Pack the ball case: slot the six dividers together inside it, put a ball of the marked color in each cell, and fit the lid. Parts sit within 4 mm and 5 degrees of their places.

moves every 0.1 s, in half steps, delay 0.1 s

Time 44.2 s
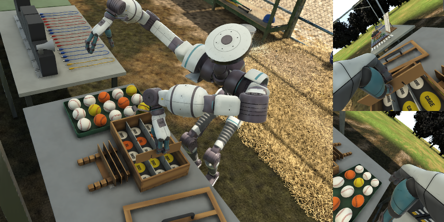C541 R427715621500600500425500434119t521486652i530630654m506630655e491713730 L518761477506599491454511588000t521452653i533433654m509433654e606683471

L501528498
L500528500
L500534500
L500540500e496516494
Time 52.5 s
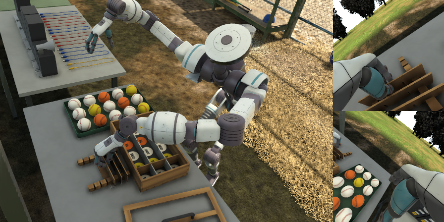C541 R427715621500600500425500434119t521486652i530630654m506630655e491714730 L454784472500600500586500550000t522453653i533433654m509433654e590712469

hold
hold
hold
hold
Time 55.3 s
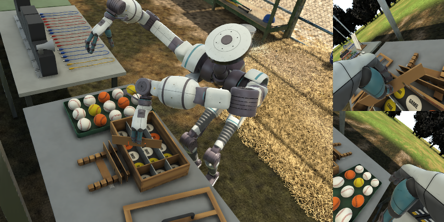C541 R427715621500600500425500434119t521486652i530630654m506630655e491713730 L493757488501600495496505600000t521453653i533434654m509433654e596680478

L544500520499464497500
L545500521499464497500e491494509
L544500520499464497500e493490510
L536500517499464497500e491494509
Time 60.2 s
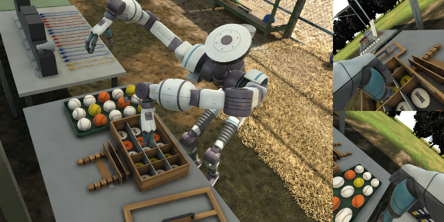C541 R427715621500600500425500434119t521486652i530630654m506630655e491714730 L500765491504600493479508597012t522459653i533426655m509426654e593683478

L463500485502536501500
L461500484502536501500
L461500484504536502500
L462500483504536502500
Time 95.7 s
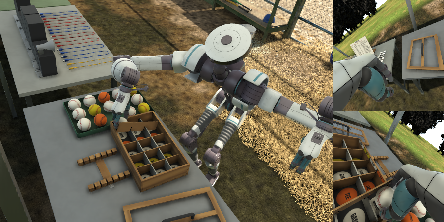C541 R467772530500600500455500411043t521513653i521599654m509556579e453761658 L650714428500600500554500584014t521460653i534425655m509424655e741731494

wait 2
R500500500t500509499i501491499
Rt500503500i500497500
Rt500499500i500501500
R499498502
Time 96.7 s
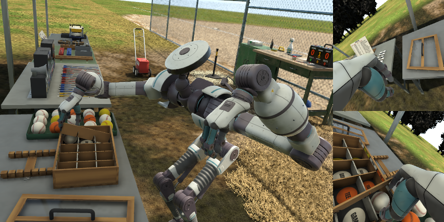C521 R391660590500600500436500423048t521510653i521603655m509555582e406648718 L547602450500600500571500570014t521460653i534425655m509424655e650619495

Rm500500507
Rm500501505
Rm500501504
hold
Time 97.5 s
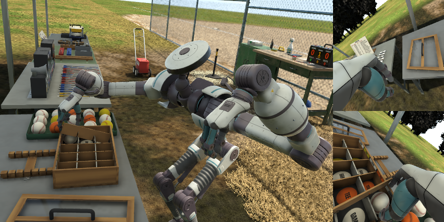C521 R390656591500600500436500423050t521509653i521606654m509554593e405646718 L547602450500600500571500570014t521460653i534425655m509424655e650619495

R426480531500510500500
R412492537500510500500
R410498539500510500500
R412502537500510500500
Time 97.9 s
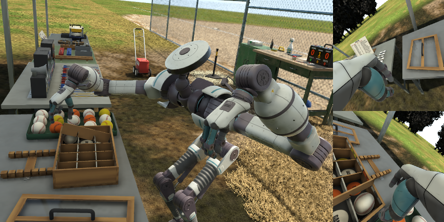C521 R374652597501600500432500427050t521509653i521606654m509554593e406644722 L547602450500600500571500570014t521460653i534425655m509424655e650619495

R412500537500510502500
R410500537501508502500
R412502535501508502500
R424508532500510502500
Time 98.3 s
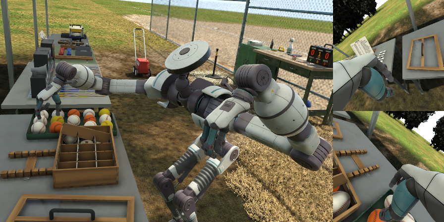C521 R354652605501600500427501432050t521509653i521606654m509554593e407643723 L547602450500600500571500570014t521460653i534425655m509424655e650619495

R437518527500508502500
R460530519500504502500
R479536509
R493524502
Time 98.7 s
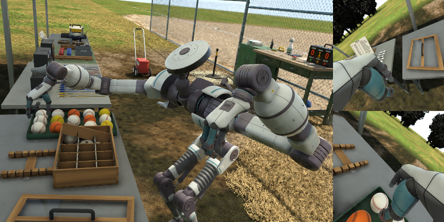C521 R343657610501600500424500435050t521509653i521606654m509554593e408644725 L547602450500600500571500570014t521460653i534425655m509424655e650619495

R498510500
hold
hold
R500518498
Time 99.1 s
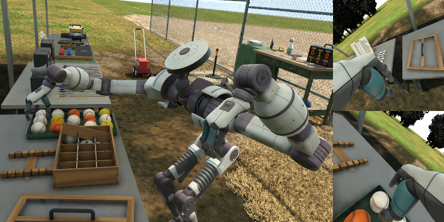C521 R342659610500600500424500435050t521509653i521606654m509554593e408645725 L547602450500600500571500570014t521460653i534425655m509424655e650619495

R500538498502502500500
R500548498
R501544496
R500540498
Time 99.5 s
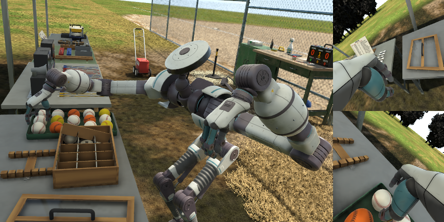C521 R342667609500600501423501436050t521509653i521606654m509554593e409647726 L547602450500600500571500570014t521460653i534425655m509424655e650619495

R500532500
R500520500
hold
hold
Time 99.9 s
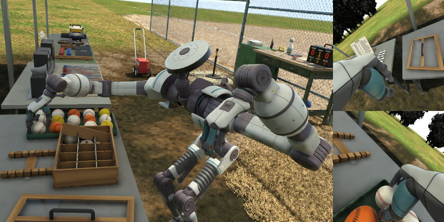C521 R342673609500600500423500436050t521509653i521606654m509554593e410649727 L547602450500600500571500570014t521460653i534425655m509424655e650619495

Rt500502500i500498500
Rt500505500i500495500
Ri500495500
Rt500505500i500495500
Rt500500499i500499500
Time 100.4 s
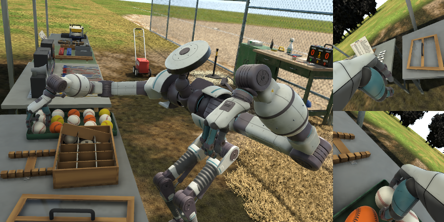C521 R342673609500600500423500436045t521513653i521602655m509554593e410649727 L547602450500600500571500570014t521460653i534425655m509424655e650619495

Rt500504500i501495500m500500499
Rt500509500i501491500m500499496
Rt501512500i502488500
Ri501489499m500500496
Rt501513499i501487499m500500496
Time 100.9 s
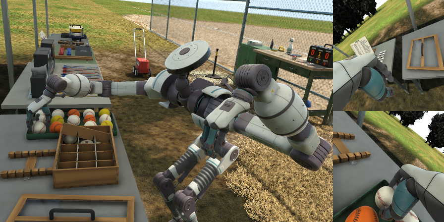C521 R342673609500600500423500436042t521514653i522600655m509554589e410649727 L547602450500600500571500570014t521460653i534425655m509424655e650619495

Rm500500496
Rm500500496
Rm500500496
R500496500
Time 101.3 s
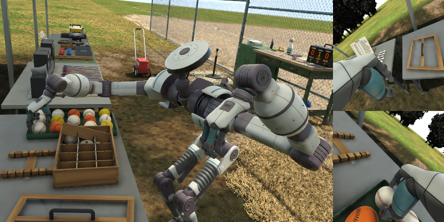C521 R342673609500600500423500436042t522514653i521600655m509554584e410649727 L547602450500600500571500570014t521460653i534425655m509424655e650619495

R500470500m500500496
R502440500
R509410498
R520400495m500502498
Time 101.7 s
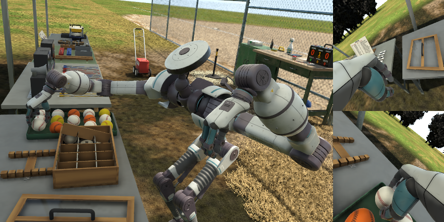C521 R343662609500600500423500436042t522514653i521600655m509554580e408645725 L547602450500600500571500570014t521460653i534425655m509424655e650619495

R550414490
R579442483
R598470480
R606490480
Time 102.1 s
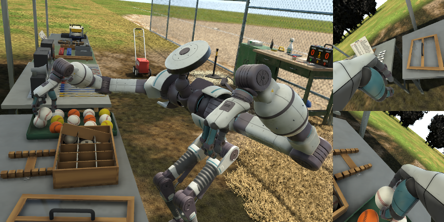C521 R358648606499600500423500436043t522514653i521600655m509556578e407641724 L547602450500600500571500570014t521460653i534425655m509424655e650619495

R609500478
R609500476
R611500477
R611502477
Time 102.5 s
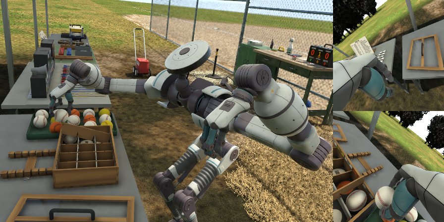C521 R382648602499600500423499436043t522514653i521600655m509556578e407642724 L547602450500600500571500570014t521460653i534425655m509424655e650619495

R609502476
R607504478499498496500
R594516481
R574530484e495510480
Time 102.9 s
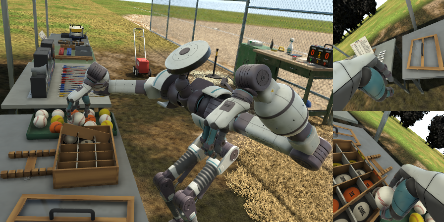C521 R404649597499600500424499436043t522514653i521600655m509556578e405644718 L547602450500600500571500570014t521460653i534425655m509424655e650619495

R548548490
R524558494
R511560499
R502550500500500500500
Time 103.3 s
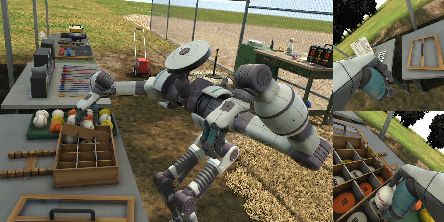C521 R411661596500600500423500436043t522514653i521600655m509556578e406648719 L547602450500600500571500570014t521460653i534425655m509424655e650619495

R500528500
hold
hold
R500500500
R500500500
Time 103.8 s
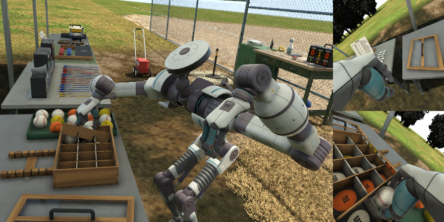C521 R411664596500600500423500436043t522514653i521600655m509556578e407649720 L547602450500600500571500570014t521460653i534425655m509424655e650619495

hold
R499498498
R499500498t500506500i501494500
Rt500501500i500499500
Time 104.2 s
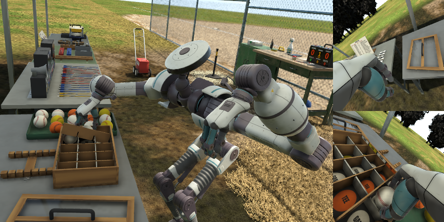C521 R411664596500600500423500436043t522514653i521600655m509556578e407649720 L547602450500600500571500570014t521460653i534425655m509424655e650619495

Rt500499500i500501500
hold
Rt500498500i500502500m500500502
Rt500495500i500505500m500499507
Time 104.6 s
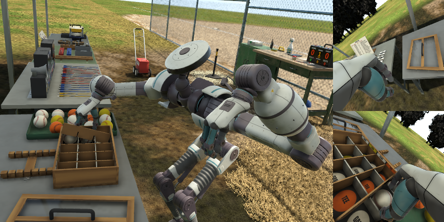C521 R411664596500600500423500436045t521513653i521601655m509556579e407649720 L547602450500600500571500570014t521460653i534425655m509424655e650619495

Rt500496500i500505500m500498509
Rm500498509
Rm500500507
Rm500500505
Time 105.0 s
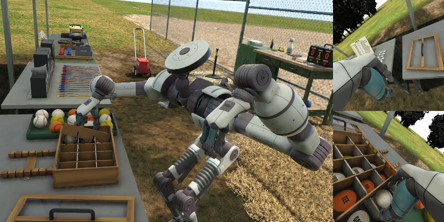C521 R411664596500600500423500436050t521510653i521606655m509554589e407649720 L547602450500600500571500570014t521460653i534425655m509424655e650619495

hold
Rm500500502
R500486500
R500462500
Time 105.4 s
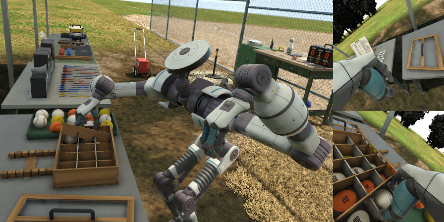C521 R411663596500600500423500436050t521510653i521606655m509554593e406649719 L547602450500600500571500570014t521460653i534425655m509424655e650619495

R499446510500498500500
R499446529500492500500
R497462553500484500500
R495482577500476500500
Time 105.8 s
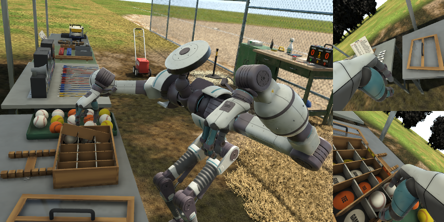C521 R411653601500600500428500431050t521510653i521606655m509554593e408643725 L547602450500600500571500570014t521460653i534425655m509424655e650619495

R493494591500472500500
R494498596500472498500
R494502587500474498500
R495510569500476500500
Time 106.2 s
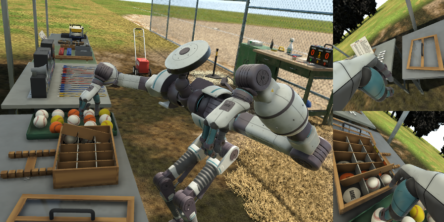C521 R409653621500600501443500418050t521510653i521606655m509554593e424631753 L547602451500600500571500570014t521460653i534425655m509424655e650619495

R495520550498482500500
R496534532
R497536518
hold
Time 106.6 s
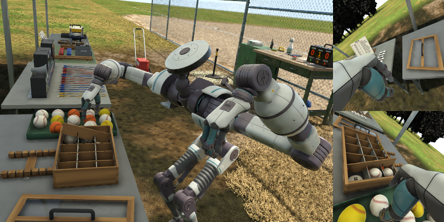C521 R409659629500600500450500413050t521510653i521606655m509554593e435622765 L547602450500600500571500570014t521460653i534425655m509424655e650619495

hold
R500500500
R500502500
R500510502
R499528504502500500500
